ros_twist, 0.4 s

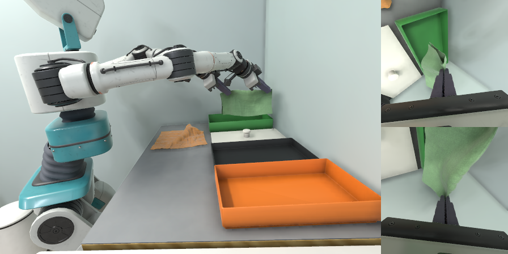R 837 -113 202, 82 14 -55, 29 72 63, 2. L 689 -8 202, 77 21 -60, 28 73 63, 2. Base. Camera 161 -832 330, 35 89 -29, 92 -38 -9

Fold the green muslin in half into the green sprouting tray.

right_twist: {linear: {x: 0.001, y: -0.001, z: 0.000}, angular: {x: 0.00, y: 0.00, z: 0.00}}
right_gripper: {position: 0.000}
left_twist: {linear: {x: 0.001, y: -0.001, z: 0.000}, angular: {x: 0.00, y: 0.00, z: 0.00}}
left_gripper: {position: 0.000}
cmd_vel: {linear: {x: 0.092, y: 0.008}, angular: {z: 0.399}}
